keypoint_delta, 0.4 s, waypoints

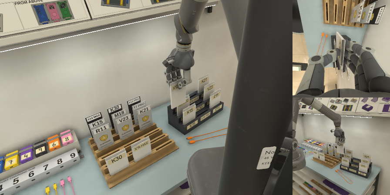R 104 417 770, -11 98 15, -54 -19 82, 1, tips 0 -14 175, 30 11 178, 0 11 178, -30 10 178. Camera 735, -6 53 85, 99 11 0

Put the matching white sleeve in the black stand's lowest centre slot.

R622504578499499503503501496t500523489i500489495m500488495r500488495
